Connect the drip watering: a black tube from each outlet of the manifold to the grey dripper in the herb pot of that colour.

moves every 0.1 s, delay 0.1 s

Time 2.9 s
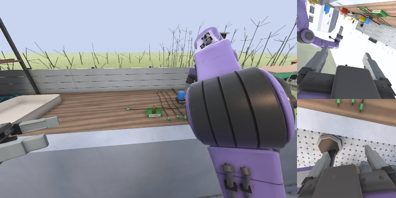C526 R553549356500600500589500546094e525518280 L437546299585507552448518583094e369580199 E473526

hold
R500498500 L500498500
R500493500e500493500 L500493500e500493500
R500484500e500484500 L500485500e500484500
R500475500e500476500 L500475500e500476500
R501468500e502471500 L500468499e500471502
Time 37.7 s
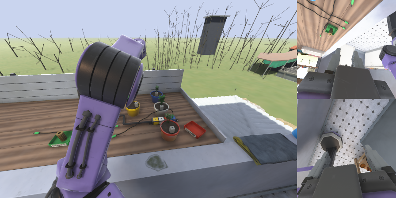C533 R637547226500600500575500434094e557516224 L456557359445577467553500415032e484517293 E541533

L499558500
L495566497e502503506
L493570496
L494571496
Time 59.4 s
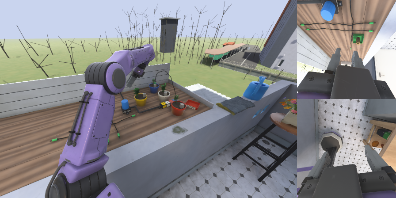C533 R637548227500600500575500434094e554516220 L465567393444582487523500403033e468528320 E541533

B551503569
B544502559
L499499498 B534502545
B523501532
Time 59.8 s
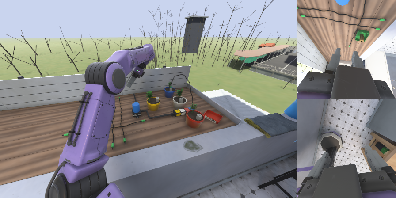C533 R637547227500600500575500434094e556516223 L465567393444582487523500403033e467528321 E541533

R499499496 L500498497 B512500516
R498499494 L501498497
R499499494
hold
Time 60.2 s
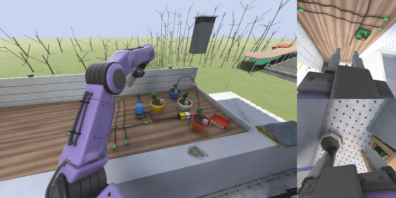C533 R637547227500600500575500434094e557516223 L466567393444582487523500403033e468528321 E541533

L501500500500501500500
hold
hold
hold
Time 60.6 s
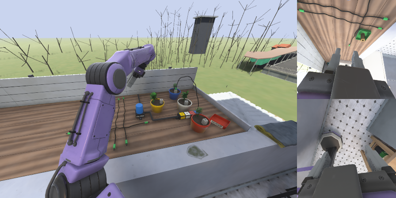C533 R637547226500600500575500434094e557516223 L466567393444582488522500402033e468528321 E541533

hold
hold
hold
hold
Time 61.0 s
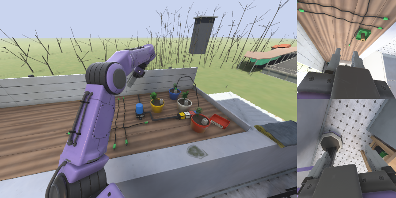C533 R637547226500600500575500434094e557516224 L466567394444582488522500402033e468528322 E541533

L490497501500503500500
L478494502500506501500
L464492510500512501500
L455492520500516502500
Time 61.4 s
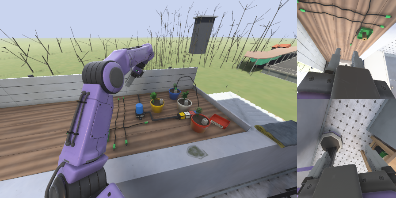C533 R637547226500600500575500434094e557516224 L461566394443582491517500401033e464526320 E541533

L453495532500521502500
L455497541500523503500
L458500545500524503500
L461502546500525503500
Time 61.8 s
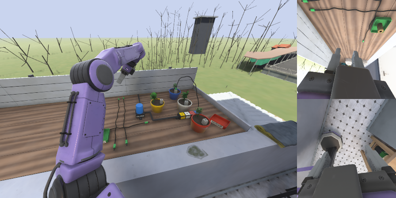C533 R637547226500600500575500434094e557516224 L448564403441581502497500400033e458527322 E541533

L464505545501525503500
L468509543501525503500
L472516541502525503500
L478522539502525503500
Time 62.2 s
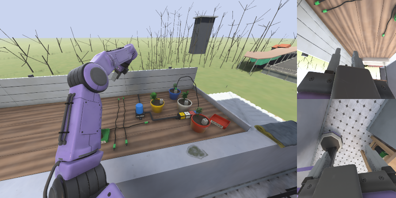C533 R637547226500600500575500434094e557516224 L437566417441579518471499404033e451531326 E541533

L484530537502525503500
L490535534502525503500
L495542531502526503500e475511503
L500547529502526502500
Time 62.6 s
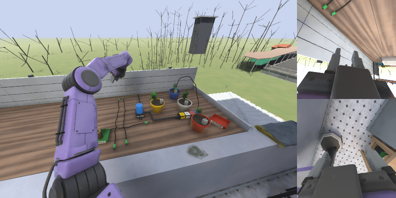C533 R637547226500600500575500434094e557516224 L431575428445577534447499415033e443535328 E541533

L504551527503526502500
L507554526503525501500
L508555526503525501500
L508556525502525501500
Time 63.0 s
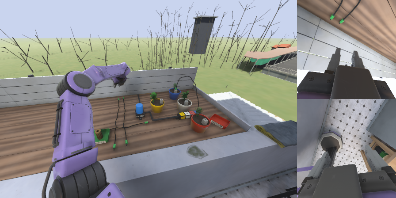C533 R637547226500600500575500434094e557516224 L432591437455574549426500433033e436539329 E541533

L508556525502525501500
L508555524503525501500
L508554524503525501500
L508551523503524501500
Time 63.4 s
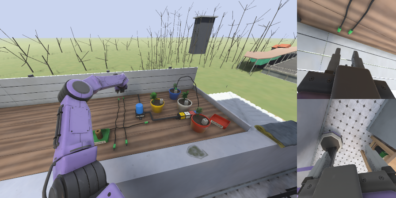C533 R637547226500600500575500434094e557516224 L434610446471572562409499458033e428550333 E541533

L506544519503520500500
L504534514502515500500
L502521508502509500500
L501510504501505500500
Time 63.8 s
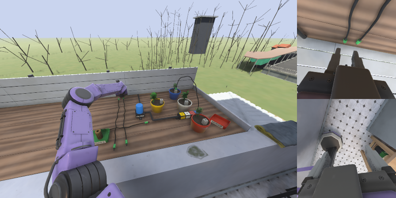C533 R637547226500600500575500434094e557516223 L436622451482571568403500475033e426558335 E541533

hold
hold
hold
hold
L499505506
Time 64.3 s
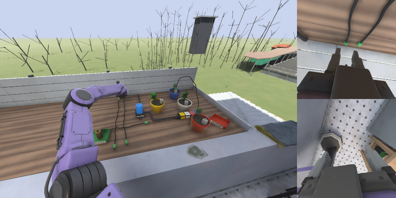C533 R637547226500600500575500434094e557516224 L436623452484571569403500478033e426560336 E541533

L498510513500499500500
L497517522500498500500
L497521527
L497524526500498500500
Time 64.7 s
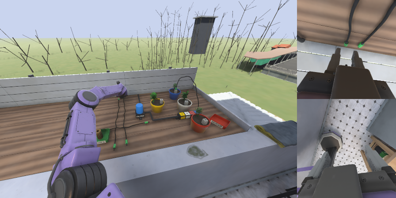C533 R637547226500600500575500434094e557516224 L435626456483571569403500476033e429562338 E541533

L497524521
L498521514
L498516508
L499510504
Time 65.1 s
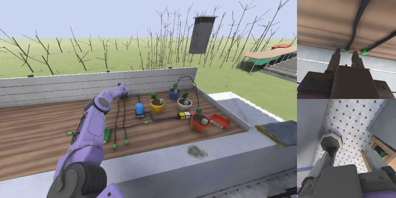C533 R637547226500600500575500434094e557516223 L434634462482571568403500475033e439573343 E541533

hold
hold
hold
hold
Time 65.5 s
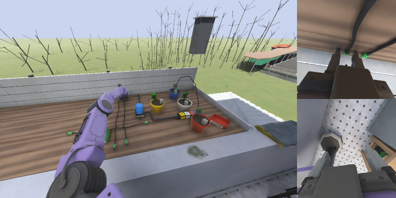C533 R637547226500600500575500434094e557516224 L434635463482571569403500475032e440576344 E541533

L500501501500500500468
hold
hold
hold
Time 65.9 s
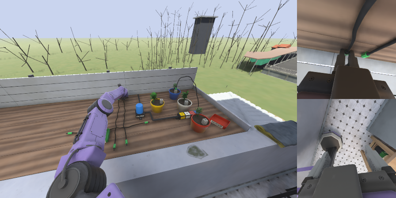C533 R637547226500600500575500434094e557516224 L434635463482571569403500475012e441577344 E541533

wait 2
L501491499499500499500
L504479497499500498500
L511464490497500494500
L521453481495499490500
L530448472492498486500
